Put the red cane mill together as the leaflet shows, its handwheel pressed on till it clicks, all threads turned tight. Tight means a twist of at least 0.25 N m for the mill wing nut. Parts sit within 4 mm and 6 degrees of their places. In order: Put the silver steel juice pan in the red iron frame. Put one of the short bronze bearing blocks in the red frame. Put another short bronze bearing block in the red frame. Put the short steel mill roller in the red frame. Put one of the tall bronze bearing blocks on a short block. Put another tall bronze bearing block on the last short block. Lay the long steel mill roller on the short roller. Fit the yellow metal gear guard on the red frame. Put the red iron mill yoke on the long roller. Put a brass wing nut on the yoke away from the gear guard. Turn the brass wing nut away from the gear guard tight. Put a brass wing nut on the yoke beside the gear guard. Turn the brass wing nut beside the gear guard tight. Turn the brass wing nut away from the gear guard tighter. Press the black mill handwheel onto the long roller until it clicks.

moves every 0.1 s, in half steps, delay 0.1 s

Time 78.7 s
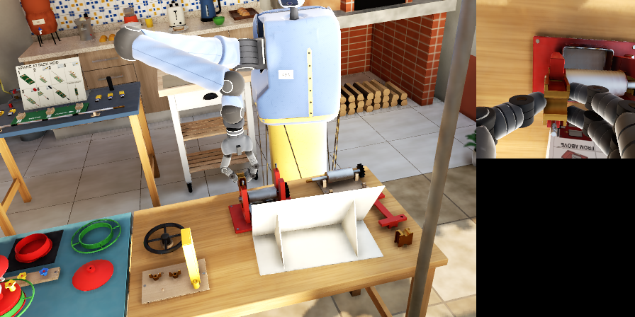C532 R480722556501600501598499518022t500478675i515522678m485522677e393600612

R501540504e497526491
R501532504e497522492
R503520501
R503516501
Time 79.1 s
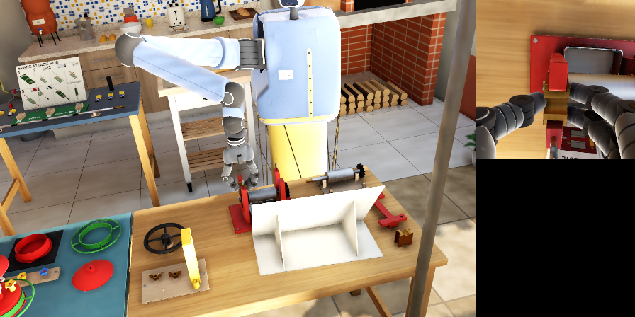C532 R480730556501600501598499518022t500478675i515522678m485522677e394604609

R503510501
R503506501
hold
hold
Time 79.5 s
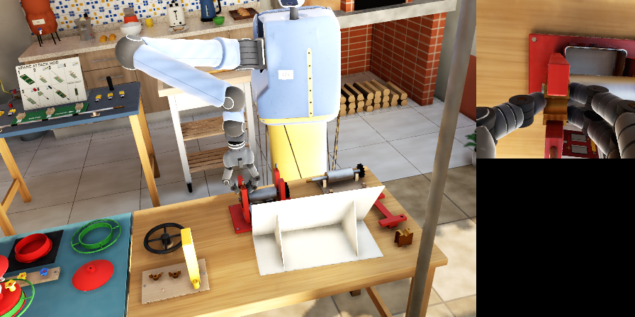C532 R480732556501600501598499518022t500478675i515522678m485522677e393606609

R501498504t500516494i500486495m500488496
Rt500505499i500495499m500496499
Rt500499500i500501500m500501500
R503498501t500498500i500502500m500502500
